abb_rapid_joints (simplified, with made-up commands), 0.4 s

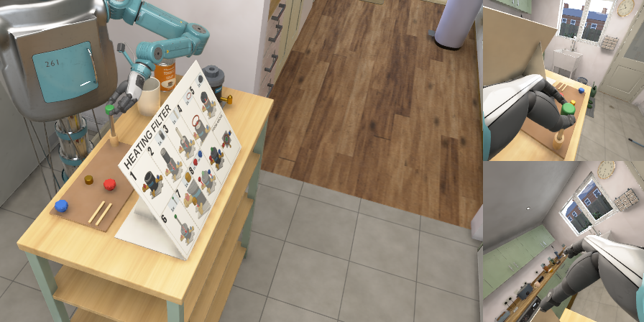R joints 48 70 19 118 -104 68 -82, 415 -378 526, 66 75 -6, 75 -65 14, 96, tips 15 -12 123, 21 106 124, 4 106 125. L joints 58 49 -56 127 60 -49 82, 417 34 164, -13 -78 -61, -99 17 -1, 12, tips 15 -28 124, 16 -65 125, 7 -44 70. Torso joints 455. Base. Camera 1568 -367 1126, -55 45 -70, 57 82 8
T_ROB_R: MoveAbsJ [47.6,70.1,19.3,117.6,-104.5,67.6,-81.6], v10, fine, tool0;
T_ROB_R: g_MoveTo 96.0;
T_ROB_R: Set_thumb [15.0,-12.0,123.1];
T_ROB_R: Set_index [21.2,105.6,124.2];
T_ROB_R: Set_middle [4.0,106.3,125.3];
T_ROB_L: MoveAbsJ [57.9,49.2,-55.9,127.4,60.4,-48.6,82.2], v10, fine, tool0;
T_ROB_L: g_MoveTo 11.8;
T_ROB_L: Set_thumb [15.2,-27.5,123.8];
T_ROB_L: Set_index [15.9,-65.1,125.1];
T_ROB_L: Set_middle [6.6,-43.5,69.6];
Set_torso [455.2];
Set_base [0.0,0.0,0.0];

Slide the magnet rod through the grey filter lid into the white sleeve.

T_ROB_R: MoveAbsJ [47.6,70.2,19.3,117.8,-104.5,67.6,-81.4], v10, fine, tool0;
T_ROB_L: MoveAbsJ [63.3,52.0,-51.5,129.9,66.9,-54.0,85.2], v150, fine, tool0;
T_ROB_L: g_MoveTo 0.0;
T_ROB_L: Set_thumb [16.5,-39.4,120.5];
T_ROB_L: Set_index [17.3,-53.1,121.5];
T_ROB_L: Set_middle [6.6,-43.5,65.8];
